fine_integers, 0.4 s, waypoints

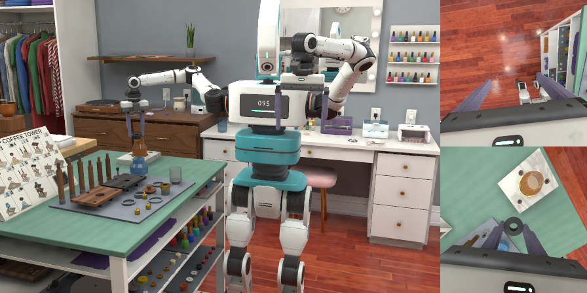R -5 -681 182, 0 1 -100, -69 73 0, 52. L 497 195 375, 0 0 -100, 0 -100 0, 128. Base. Camera 1813 364 654, -92 -30 -25, -31 95 0
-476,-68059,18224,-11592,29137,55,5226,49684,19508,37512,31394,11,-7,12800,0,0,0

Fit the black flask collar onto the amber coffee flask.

-9002,-72325,17829,-11458,29253,-33,4531,49655,19555,37481,31404,11,-5,12800,53,-4,1
